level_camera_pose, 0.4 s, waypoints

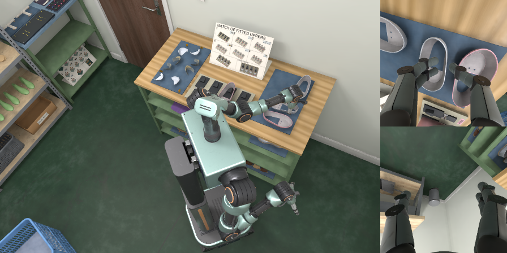R 317 1560 429, 35 93 12, -7 -10 99, 126, tips 0 -75 146, 12 74 147, -12 74 147. L 405 1638 1019, 7 98 20, -31 21 -93, 20, tips 0 19 145, 12 -18 147, -12 -18 147. Base. Camera 1726, -12 86 49, 99 14 0
R579890357535593512493490599126t500500500i500500500m500500500 L601909505507598520469521407020t500500500i500500500m500500500 B500500500

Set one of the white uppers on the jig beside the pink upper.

L602920505507598519469521407019
